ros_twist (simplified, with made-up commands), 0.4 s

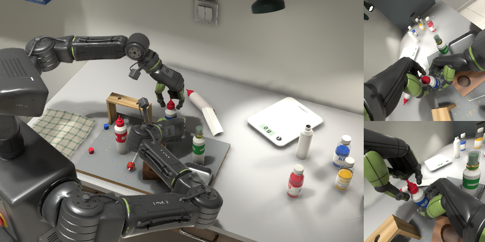R 560 20 89, 56 64 -53, 75 -66 -1, 19, tips 16 23 124, 16 69 125, 6 45 63, -10 43 56, -22 42 51. L 563 24 152, 0 0 -100, -53 85 0, 20, tips 15 -22 124, 15 -71 125, 6 -43 74, -10 -40 66, -21 -39 59. Base. Camera -291 -846 1187, 53 51 -67, 69 -72 0

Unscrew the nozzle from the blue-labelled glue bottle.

right_twist: {linear: {x: 0.000, y: 0.000, z: 0.000}, angular: {x: 0.00, y: 0.00, z: 0.00}}
right_gripper: {position: 0.004}
right_thumb: {thumb_x: 0.000, thumb_y: 0.000, thumb_z: 0.000}
right_index: {index_x: 0.000, index_y: 0.000, index_z: 0.000}
right_middle: {middle_x: 0.000, middle_y: 0.000, middle_z: 0.000}
right_ring: {ring_x: 0.000, ring_y: 0.000, ring_z: 0.000}
right_little: {little_x: 0.000, little_y: 0.000, little_z: 0.000}
left_twist: {linear: {x: 0.000, y: 0.000, z: 0.000}, angular: {x: -0.02, y: -0.01, z: -1.38}}
left_gripper: {position: 0.010}
left_thumb: {thumb_x: 0.001, thumb_y: -0.018, thumb_z: 0.000}
left_index: {index_x: 0.001, index_y: 0.019, index_z: 0.000}
left_middle: {middle_x: 0.000, middle_y: 0.000, middle_z: 0.000}
left_ring: {ring_x: 0.000, ring_y: 0.000, ring_z: 0.000}
left_little: {little_x: 0.000, little_y: 0.000, little_z: 0.000}
cmd_vel: {linear: {x: 0.000, y: 0.000}, angular: {z: 0.000}}
